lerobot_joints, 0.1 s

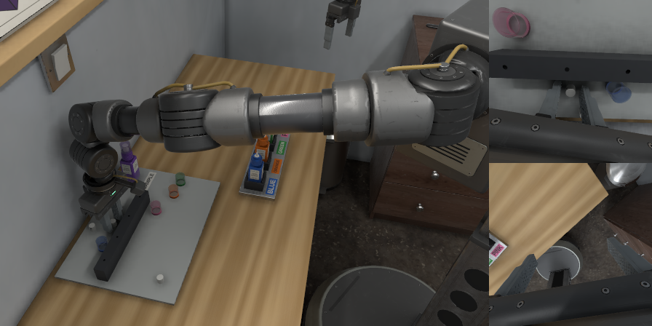R joints 107 33 -112 99 -76 12 155, 541 -265 204, 0 0 -100, 0 -100 0, 110. L joints 80 41 -114 35 -65 20 109, 578 574 23, 0 0 -100, -32 95 0, 29. Torso joints 767. Base. Camera -69 847 815, 48 -55 -68, -73 -68 3
{"right_j1.pos": 106.8, "right_j2.pos": 33.2, "right_j3.pos": -111.6, "right_j4.pos": 98.9, "right_j5.pos": -75.8, "right_j6.pos": 12.0, "right_j7.pos": 154.5, "right_grip.pos": 100, "left_j1.pos": 79.9, "left_j2.pos": 40.9, "left_j3.pos": -113.8, "left_j4.pos": 35.0, "left_j5.pos": -65.1, "left_j6.pos": 19.6, "left_j7.pos": 109.0, "left_grip.pos": 27, "t1.pos": 766.5, "forward.pos": 0.0, "left.pos": 0.0, "turn_left.pos": 0.0}

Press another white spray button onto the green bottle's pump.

{"right_j1.pos": 106.8, "right_j2.pos": 33.2, "right_j3.pos": -111.6, "right_j4.pos": 98.9, "right_j5.pos": -75.9, "right_j6.pos": 12.0, "right_j7.pos": 154.5, "right_grip.pos": 100, "left_j1.pos": 79.9, "left_j2.pos": 41.0, "left_j3.pos": -113.8, "left_j4.pos": 35.1, "left_j5.pos": -65.1, "left_j6.pos": 19.6, "left_j7.pos": 109.0, "left_grip.pos": 6, "t1.pos": 766.5, "forward.pos": 0.1, "left.pos": 0.0, "turn_left.pos": 0.0}
